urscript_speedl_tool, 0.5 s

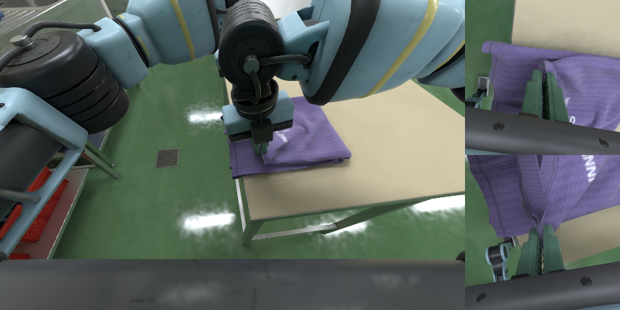R 62 282 214, 21 98 2, 97 -21 14, 5. L 35 280 426, 20 98 2, 97 -20 12, 4. Base. Head 0 55. Camera 1164, 0 82 57, 100 0 0

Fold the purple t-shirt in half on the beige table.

speedl(in_tool([-0.001, -0.044, 0.023, -0.21, 0.00, 0.00]), a=5) # right
rq_move(255) # right
speedl(in_tool([-0.001, -0.045, 0.023, -0.22, -0.01, 0.00]), a=5) # left
rq_move(241) # left
set_base([0.000, 0.000, 0.000])
set_head([0.00, 0.00])
